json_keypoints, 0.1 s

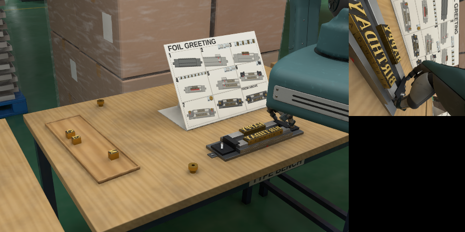R 316 -305 895, -12 -50 -86, 97 -24 0, 37, tips 15 11 125, 15 82 126, 7 43 74. Base. Camera -173 787 1450, 60 -67 -43, -74 -67 1
{"arm": {"points": [330.9, -245.3, 997.7, 288.6, -298.4, 894.7, 343.7, -311.9, 894.8], "thumb": [15.0, 10.9, 124.5], "index": [15.2, 82.1, 125.6], "middle": [6.6, 43.2, 73.9]}, "base": [0.0, 0.0, 0.000]}

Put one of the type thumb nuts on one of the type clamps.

{"arm": {"points": [333.8, -233.4, 1023.8, 298.2, -286.8, 919.8, 343.4, -297.3, 920.1], "thumb": [15.0, 16.9, 124.3], "index": [15.2, 75.4, 125.5], "middle": [6.6, 43.2, 74.0]}, "base": [-0.2, 0.0, 0.000]}
